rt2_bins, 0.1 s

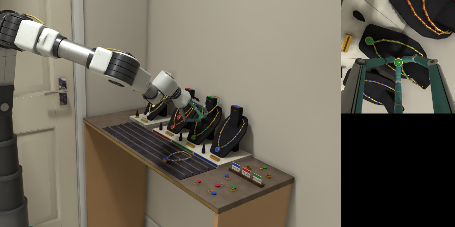R 758 -417 132, 75 -8 -65, 65 -4 76, 17, tips 0 -15 198, 13 8 198, -12 7 198. Base. Camera -541 -1544 722, 66 68 -32, 72 -69 4

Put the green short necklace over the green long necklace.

0 128 128 120 127 123 128 252 128 128 128 128 128 128 128 128 128 128 128 128
